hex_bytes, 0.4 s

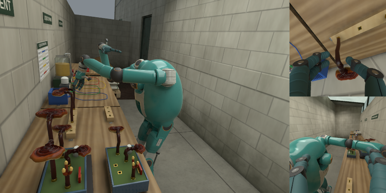R -258 127 1474, 54 7 -84, -84 -2 -55, 126, tips 0 -75 146, 12 74 147, -12 74 147. L -473 406 1264, -31 95 7, -21 0 -98, 37, tips 0 28 146, 12 -27 146, -12 -27 146. Base. Camera 616, 3 31 95, 100 -10 0

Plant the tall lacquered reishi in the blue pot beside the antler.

8008008008008008000008008008008008008008008008007D08128E8800800800C748007B180380083380380084F802800800800
